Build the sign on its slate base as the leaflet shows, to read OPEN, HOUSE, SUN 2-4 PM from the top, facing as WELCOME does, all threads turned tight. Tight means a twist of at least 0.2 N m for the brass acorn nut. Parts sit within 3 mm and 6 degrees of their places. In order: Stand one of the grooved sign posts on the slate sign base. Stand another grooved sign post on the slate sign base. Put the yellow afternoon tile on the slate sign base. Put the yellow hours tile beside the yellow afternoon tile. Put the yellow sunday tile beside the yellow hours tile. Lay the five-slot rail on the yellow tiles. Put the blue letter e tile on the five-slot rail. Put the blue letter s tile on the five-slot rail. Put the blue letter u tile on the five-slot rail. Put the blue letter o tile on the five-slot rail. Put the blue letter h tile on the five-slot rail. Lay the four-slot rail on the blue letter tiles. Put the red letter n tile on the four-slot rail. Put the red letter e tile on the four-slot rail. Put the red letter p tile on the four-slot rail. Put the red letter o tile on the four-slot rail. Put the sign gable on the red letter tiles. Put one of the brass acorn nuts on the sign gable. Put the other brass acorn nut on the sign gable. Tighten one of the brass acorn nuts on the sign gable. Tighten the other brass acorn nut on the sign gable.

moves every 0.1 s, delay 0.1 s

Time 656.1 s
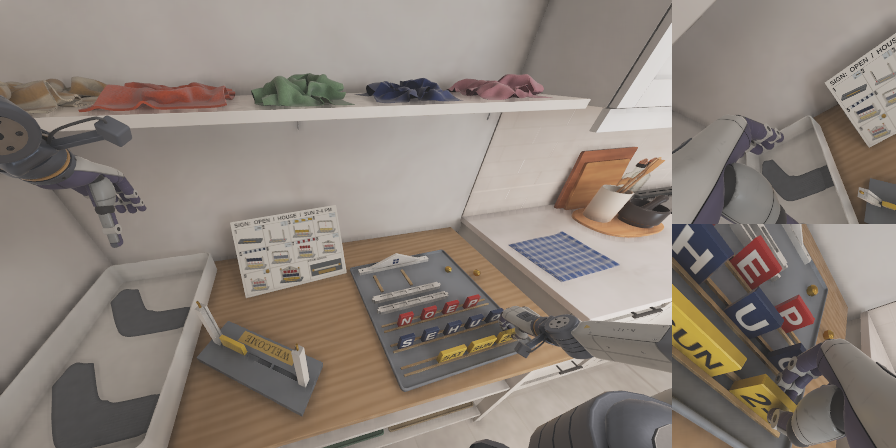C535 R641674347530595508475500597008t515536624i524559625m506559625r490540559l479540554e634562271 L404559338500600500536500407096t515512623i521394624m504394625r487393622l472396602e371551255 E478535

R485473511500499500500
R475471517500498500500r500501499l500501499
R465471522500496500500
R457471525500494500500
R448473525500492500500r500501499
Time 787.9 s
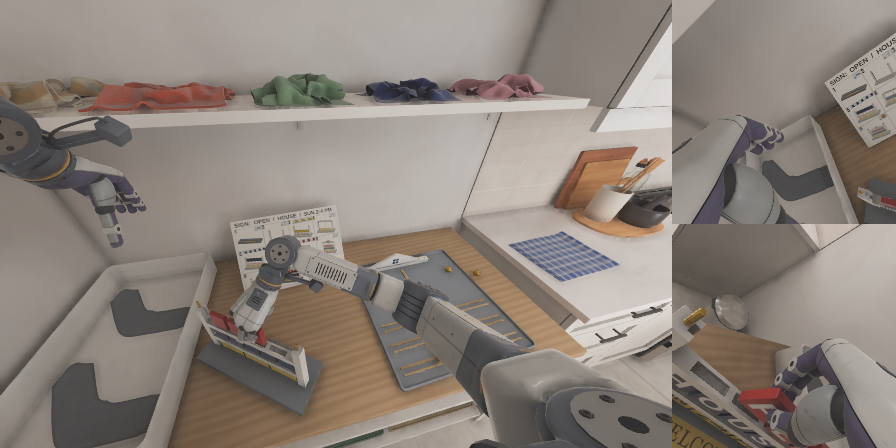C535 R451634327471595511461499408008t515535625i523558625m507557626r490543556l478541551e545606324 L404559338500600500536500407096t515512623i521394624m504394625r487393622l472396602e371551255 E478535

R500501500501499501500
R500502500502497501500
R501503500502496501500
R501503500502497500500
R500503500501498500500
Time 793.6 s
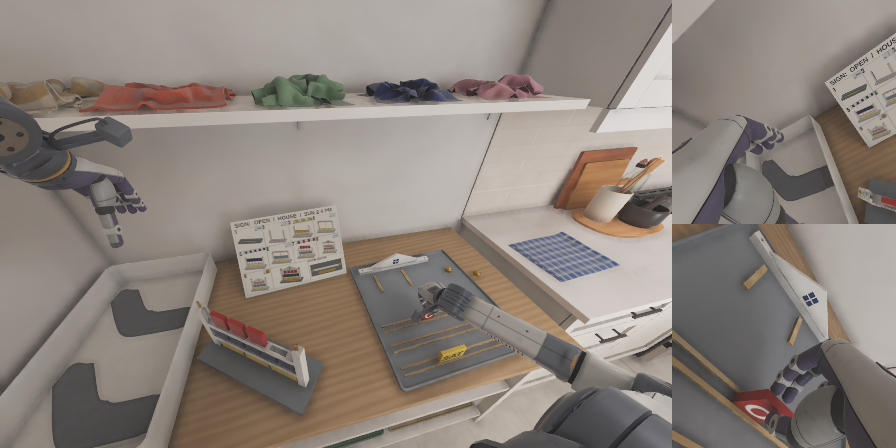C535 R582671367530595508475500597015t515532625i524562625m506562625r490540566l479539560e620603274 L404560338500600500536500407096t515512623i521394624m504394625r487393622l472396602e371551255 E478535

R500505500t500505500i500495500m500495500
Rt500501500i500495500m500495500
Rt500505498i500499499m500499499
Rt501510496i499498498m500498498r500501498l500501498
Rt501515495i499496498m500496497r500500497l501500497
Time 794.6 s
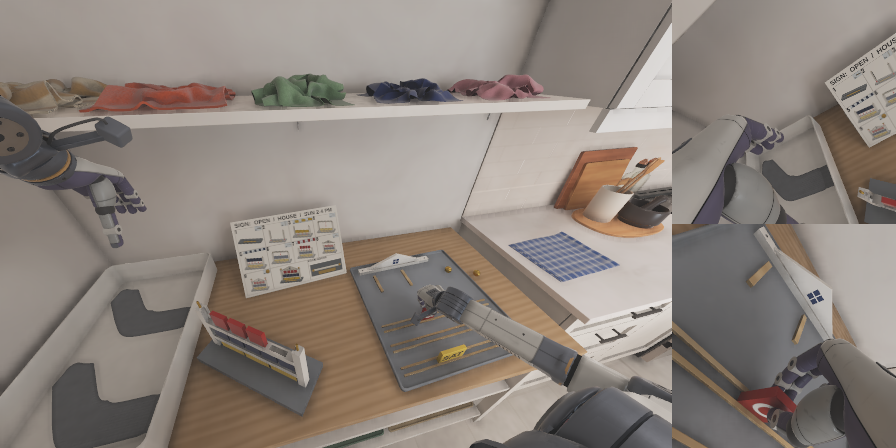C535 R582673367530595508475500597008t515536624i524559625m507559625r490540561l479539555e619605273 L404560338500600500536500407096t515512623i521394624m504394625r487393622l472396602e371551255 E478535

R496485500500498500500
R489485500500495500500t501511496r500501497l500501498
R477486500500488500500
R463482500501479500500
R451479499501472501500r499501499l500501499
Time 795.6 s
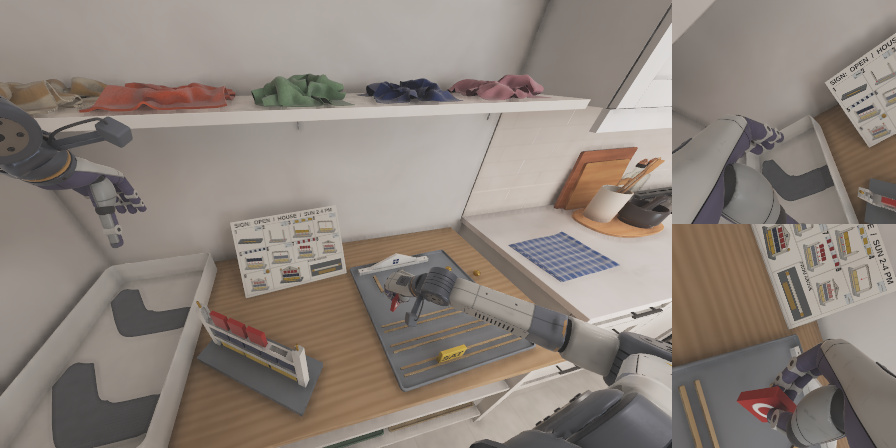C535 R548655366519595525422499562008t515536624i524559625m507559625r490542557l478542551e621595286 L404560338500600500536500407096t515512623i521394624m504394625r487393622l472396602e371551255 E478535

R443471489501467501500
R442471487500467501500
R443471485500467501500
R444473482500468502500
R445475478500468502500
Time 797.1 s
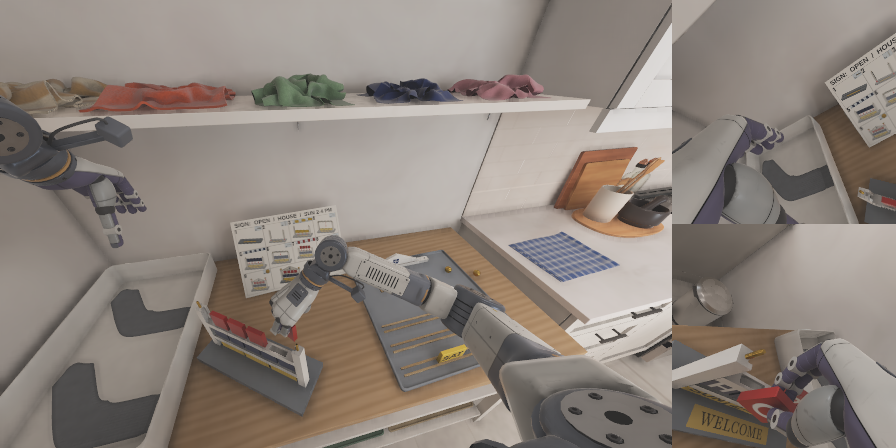C535 R470631328469594515444495417008t515536624i524559625m506559625r490542556l478542551e572607320 L404560338500600500536500407096t515512623i521394624m504394625r487393622l472396602e371551255 E478535

R486509486501489498500
R495507494
hold
hold
hold
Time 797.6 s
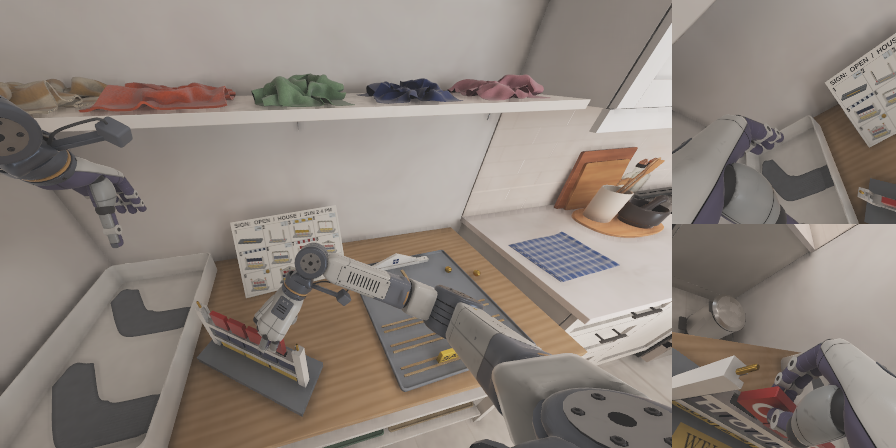C535 R464634322469594512455497411008t515536624i524559625m506559625r490542556l478542551e563609322 L404560338500600500536500407096t515512623i521394624m504394625r487393622l472396602e371551255 E478535

hold
R500501500500498499500
R500502500500496499500
R500502500500496500500
R500501500500496500500
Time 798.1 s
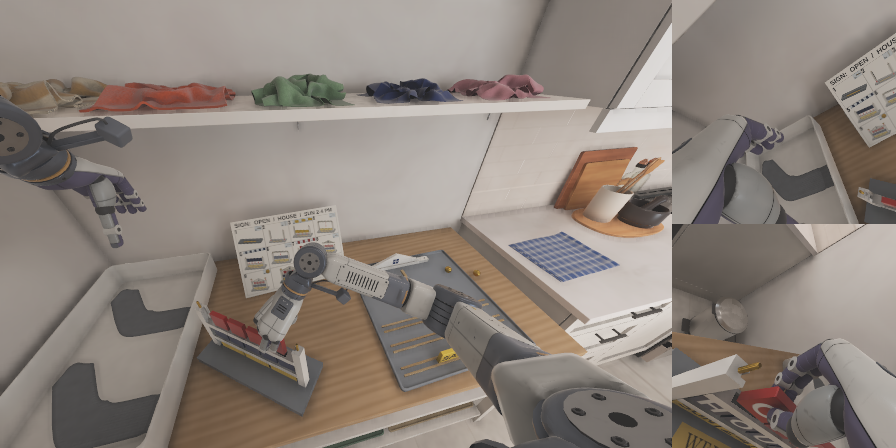C535 R465635322469595511459497409008t515536624i524559625m506559625r490542556l478542551e562608322 L404560338500600500536500407096t515512623i521394624m504394625r487393622l472396602e371551255 E478535

R500501499500496500500
R500502499501495499500
R500503500
R500503500
R500506500
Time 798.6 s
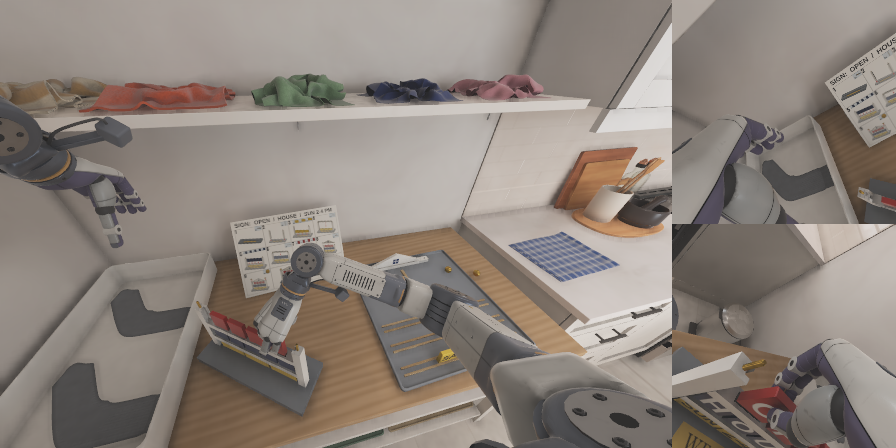C535 R465636322470595510464498407008t515536624i524559625m506559625r490542556l478542551e561608322 L404560338500600500536500407096t515512623i521394624m504394625r487393622l472396602e371551255 E478535

R501508500
hold
R500503500
R500501500
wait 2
R500500500t501505498i499497499m500497498
Rt501500500i500499500m500499500
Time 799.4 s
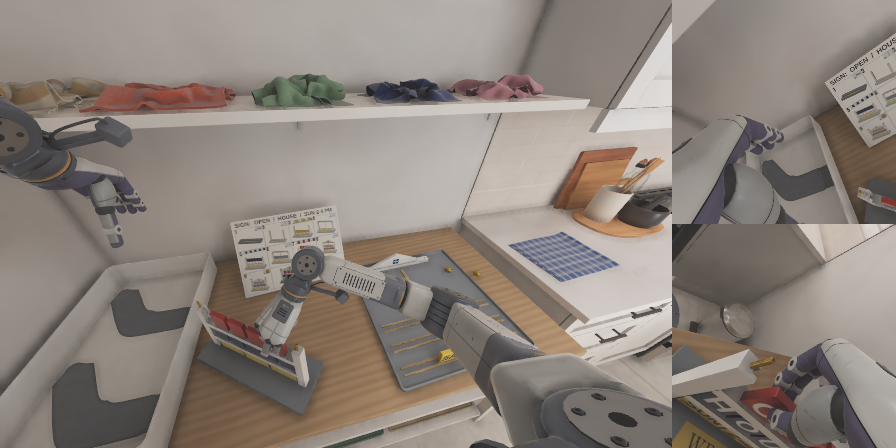C535 R465638322469595510464498407008t515536624i524559625m506558625r490542556l478542551e561609322 L404560338500600500536500407096t515512623i521394624m504394625r487393622l472396602e371551255 E478535

Rt500498500i500502500m500502500
Rt500497500i500505500m500505500
Rt500493500i500508500m500508500r500499502l500499501
Ri500506500r500497503l500500503
Rr500499506l500499503
Rm500501500l501498506
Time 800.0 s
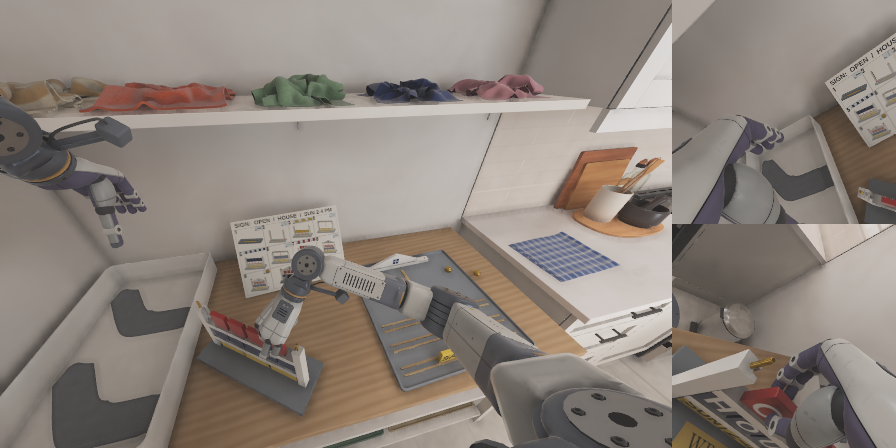C535 R465638322470595510464498407022t515529624i524566625m506566625r490541558l478541552e561609322 L404560338500600500536500407096t515512623i521394624m504394625r487393622l472396602e371551255 E478535

R500494500r500499503
R500486500r500500502l500500503
R502480502499502500500r500500502l500500502
R507480505499505500500r500500502
R518481513498512499500r500500502
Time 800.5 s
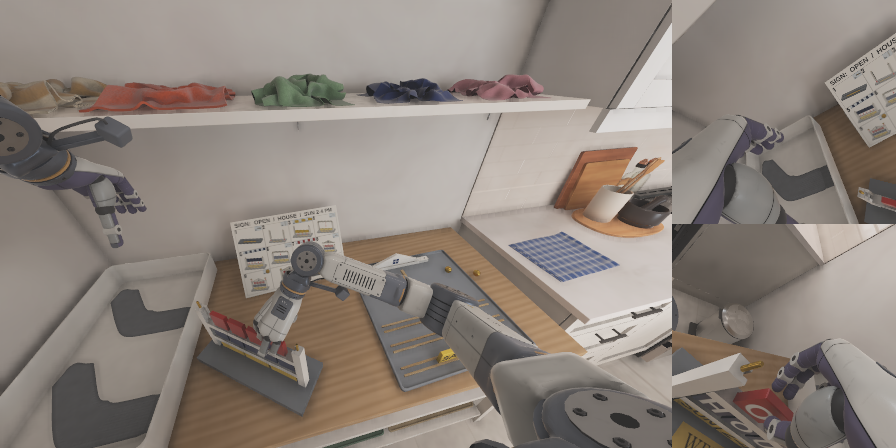C535 R465633322470595510462497407025t515527624i524567625m506567625r490540564l478540559e562607323 L404560338500600500536500407096t515512623i521394624m504394625r487393622l472396602e371551255 E478535

R530482521497519498500r500500502
R542482530496525497500
R549483534495528496500
R551485537495529496500
R551488537494530497500
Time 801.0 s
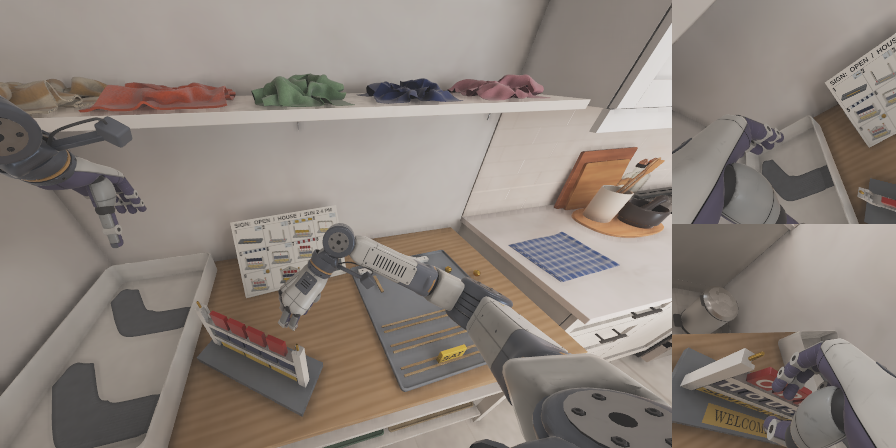C535 R483624335478597514432495427025t515527624i524567625m506567625r490540566l479540559e582601320 L404560338500600500536500407096t515512623i521394624m504394625r487393622l472396602e371551255 E478535

R550491538495530497500
R552493539494530496500
R552496539494530496500
R551499539494530497500
R551503540495530497500
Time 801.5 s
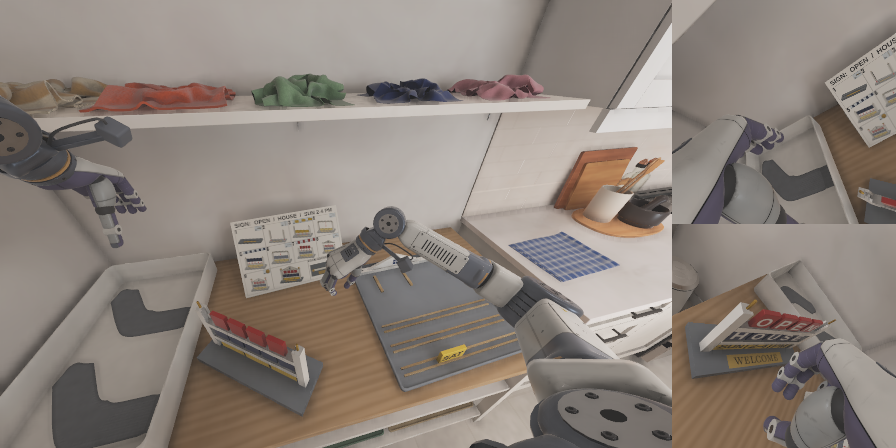C535 R506620351489599512406494466025t515527624i524567625m506567625r490540566l479540559e598595314 L404560338500600500536500407096t515512623i521394624m504394625r487393622l472396602e371551255 E478535

R550506541495530497500
R550508541495530497500
R550510541494530497500
R550511541494528498500
R550510542495527498500
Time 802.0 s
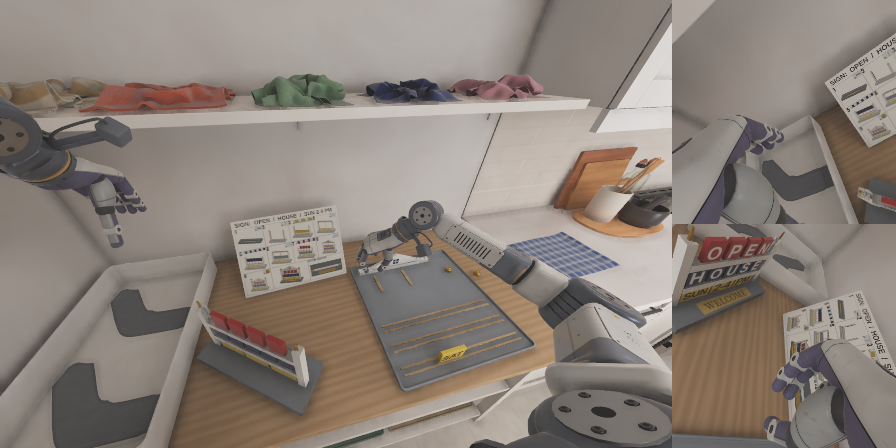C535 R534624372499600504402498521025t515527624i524567625m506567625r490540566l479540559e611588307 L404560338500600500536500407096t515512623i521394624m504394625r487393622l472396602e371551255 E478535

R548506540496523498500
R546501538497519498500
R537499531498513499500
R527498523499507499500e498495505
R515500513
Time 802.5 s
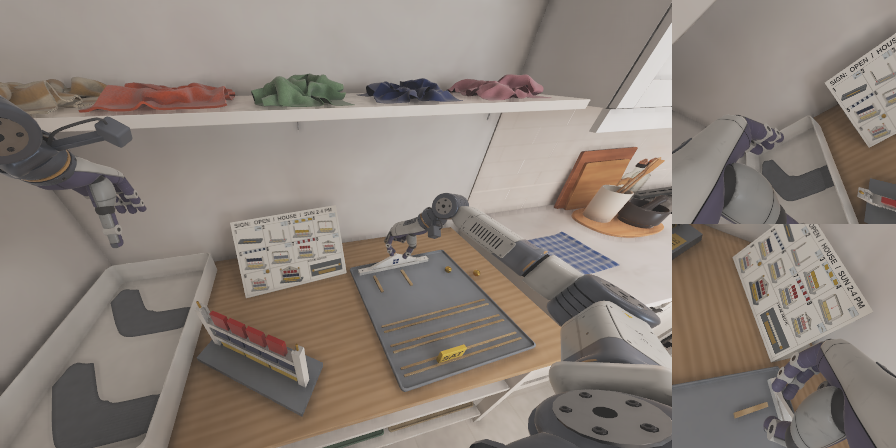C535 R556626390501600498414502552025t515527624i524567625m506567625r490540566l479540559e611585308 L404560338500600500536500407096t515512623i521394624m504394625r487393622l472396602e371551255 E478535

R507499506
R501500501
hold
hold
B500499502
B499493513
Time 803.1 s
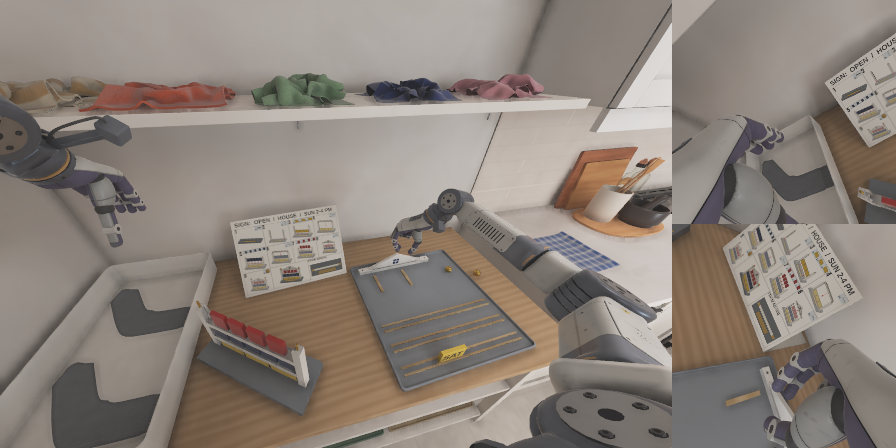C535 R558625392502600498415503552025t515527624i524567625m506567625r490540566l479540559e611585309 L404559338500600500536500407096t515512623i521394624m504394625r487393622l472396602e371551255 E478535

B498483530
B496474547
B494470554
B493472551
B494480537
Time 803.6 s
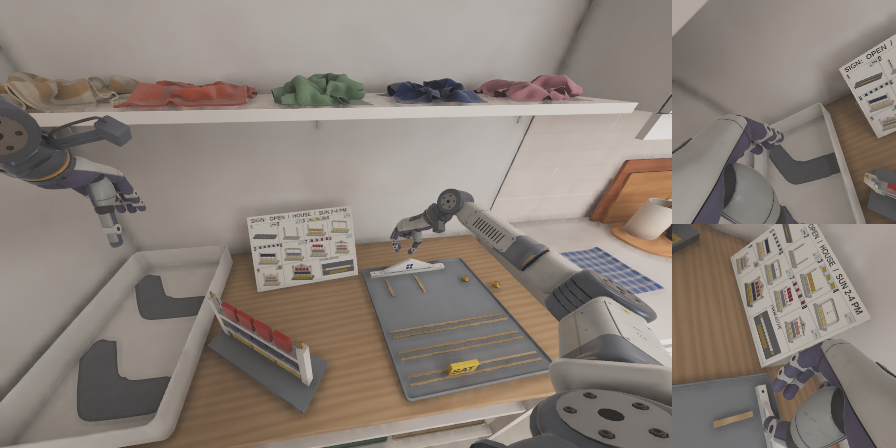C535 R558625392502600497415503552025t515527624i524567625m506567625r490540566l479540559e610585310 L404559338500600500536500407096t515512623i521394624m504394625r487393622l472396602e372551253 E478535

B497491518
hold
hold
hold
hold
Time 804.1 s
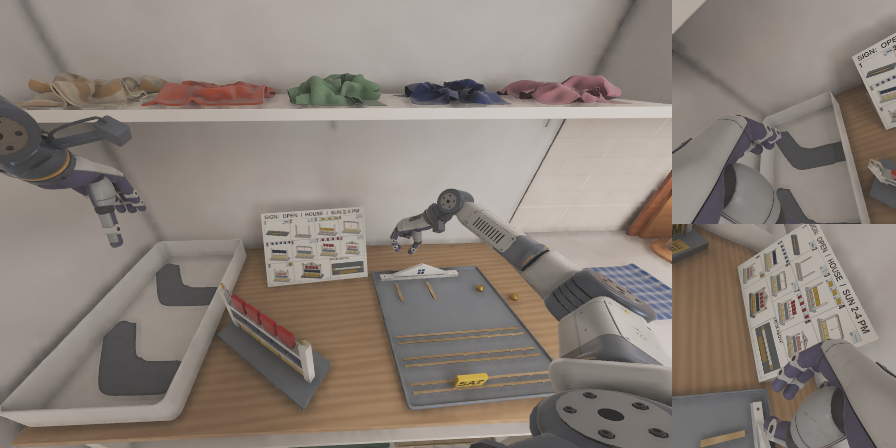C535 R559625392502600497415503552025t515527624i524567625m506567625r490540566l479540559e611585308 L405560338500600500536500407096t515512623i521394624m504394625r487393622l472396602e372551255 E478535

hold
hold
hold
hold
hold
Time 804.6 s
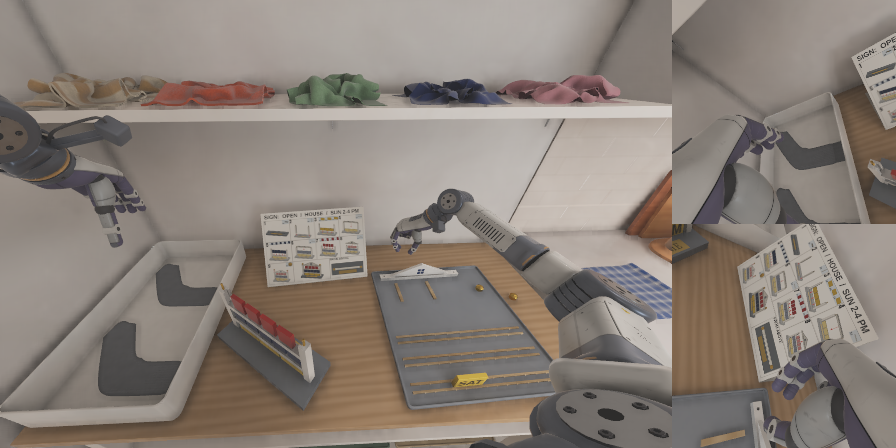C535 R558625392502600498415503552025t515527624i524567625m506567625r490540566l479540559e610585308 L404559338500600500536500407096t515512623i521394624m504394625r487393622l472396602e371551255 E478535

R500504500e500504500 L500504500e500504500
R501511500e500512500 L501511500e500512500
R501521500e500520500 L501520500e500520500
R500527500e500524500 L500527500e499525499
R499530500e500526499 L499530501e499527499
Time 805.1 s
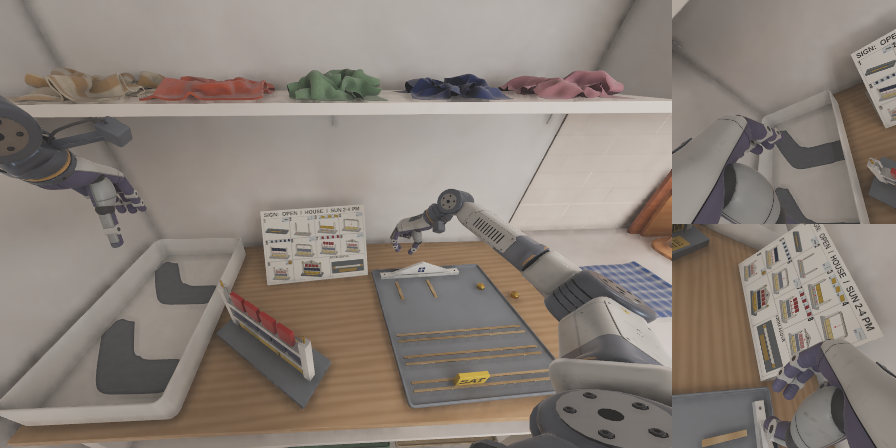C535 R558626392502600498415503552025t515527624i524567625m506567625r490540566l479540559e610586309 L404560338500600500536500407096t515512623i521394624m504394625r487393622l472396602e371553255 E478535

R499527500e500525500 L499528500e499526499
R500525500e500525500 L500525500e500525500
R501523500e500524500 L501523499e500524500
R501523500e500524500 L501523500e500523501
R500523500e500523500 L500522500e500523501
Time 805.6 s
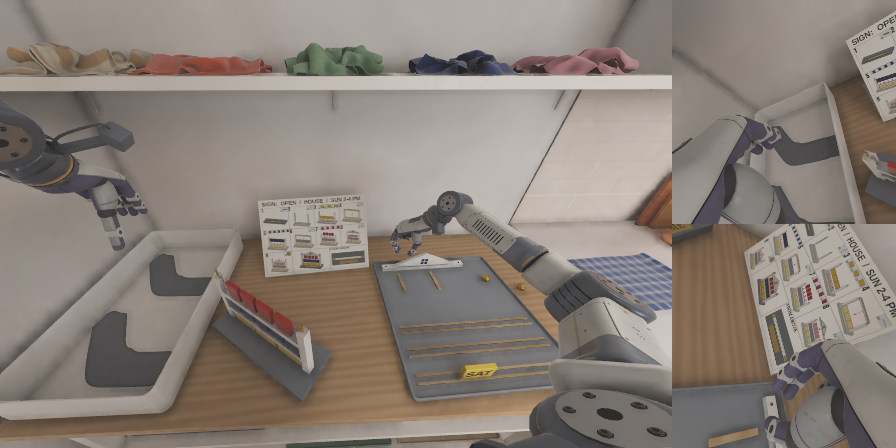C535 R558627392502600498415503552025t515527624i524567625m506567625r490540566l479540559e611585308 L404561338500600500536500407096t515512623i521394624m504394625r487393622l472396602e371552255 E478535

R500519500e500521500 L500519501e501521501
R500512500e500516501 L500512500e501515501
hold
R500500500
hold
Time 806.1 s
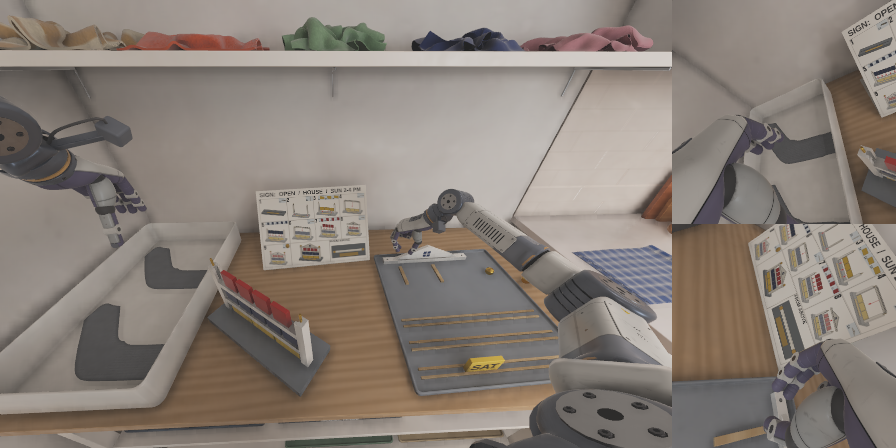C535 R559625392502600497415503552025t515527624i524567625m506567625r490540566l479540559e611585308 L405559338500600500536500407096t515512623i521394624m504394625r487393622l472396602e371551255 E478535

hold
hold
R504501503501504499500
R511502505502510498500
R521504509503518497500
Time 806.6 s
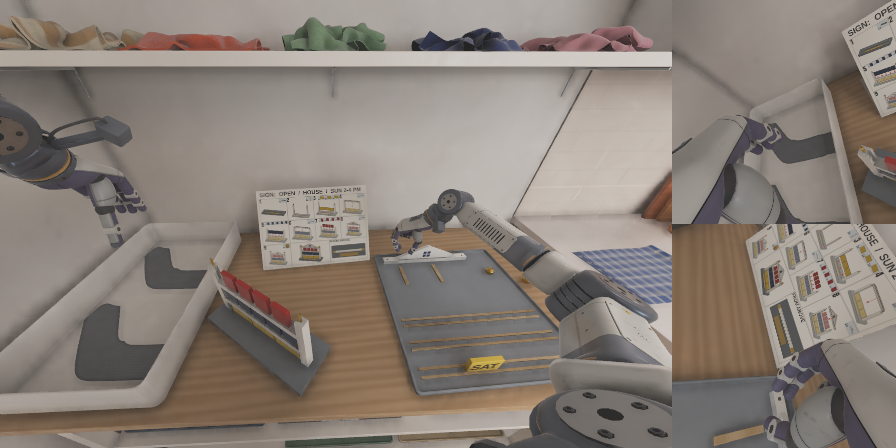C535 R560626393503600499418503557025t515527624i524567625m506567625r490540566l479540559e612584307 L405559338500600500536500407096t515512623i521394624m504394625r487393622l472396602e371551255 E478535

R528506513504524496500
R533506520504529495500 L500500500
R534505526505531494500
R536506532505532494500
R537509535505531494500
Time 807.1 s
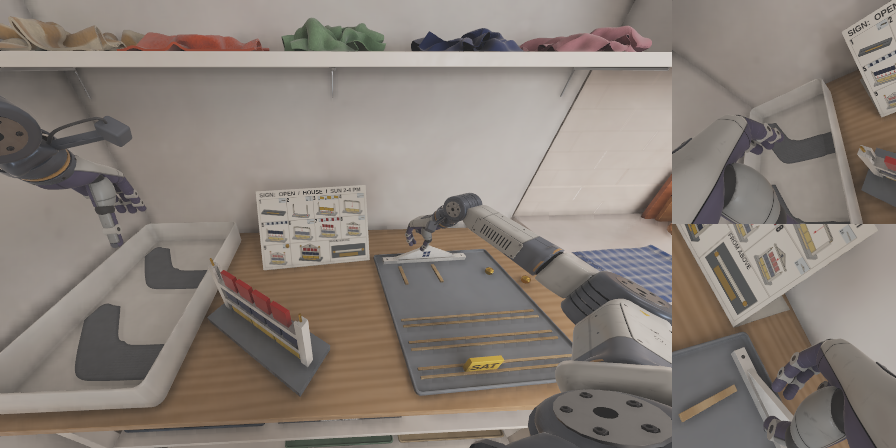C535 R574628402510599502448504585025t515527624i524567625m506567625r490540566l479540559e614582305 L404559338500600500536500407096t515512623i521394624m504394625r487393622l472396602e371551255 E478535

R534514532505529494500
R530519527505526494500
R521519519504521495500
R513516512503514496500
R506510505501508498500
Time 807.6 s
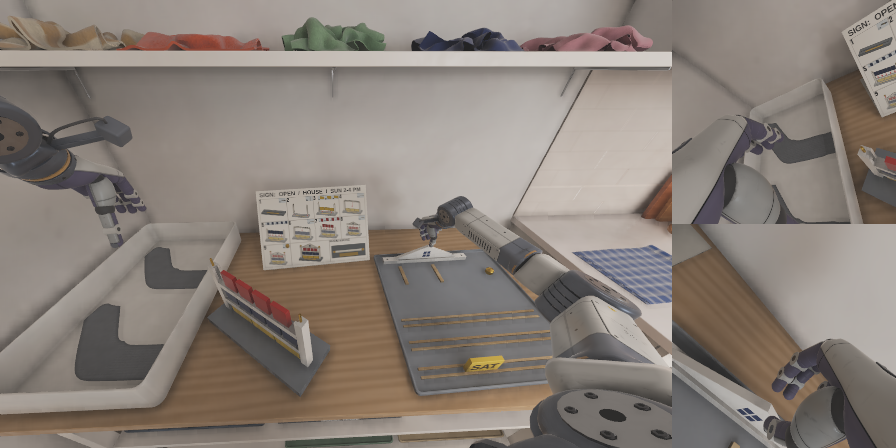C535 R589636415520598502490500600025t515527624i524567625m506567625r490540566l479540559e607587311 L404559338500600500536500407096t515512623i521394624m504394625r487393622l472396602e371551255 E478535

R502504502
hold
hold
hold
R500509499
R500518499500499499500t500505500i500496500m500495500
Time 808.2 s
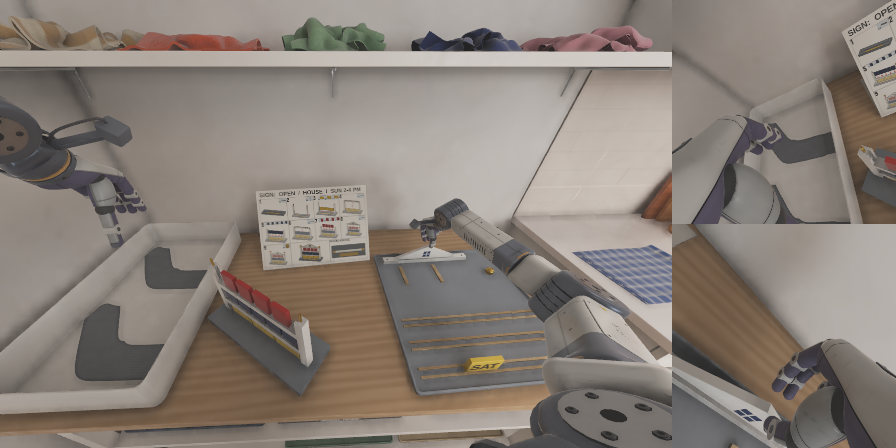C535 R590637415520598502493499600025t515527624i524567625m506567625r490540566l479540559e606588311 L404559338500600500536500407096t515512623i521394624m504394625r487393622l472396602e371551255 E478535

R500524499
R500522500t500505500i500496500m500495500
R500514500t500504500i500496500m500495500
Rt500504500i500496500m500495500
Rt499504500i500496500m500494500
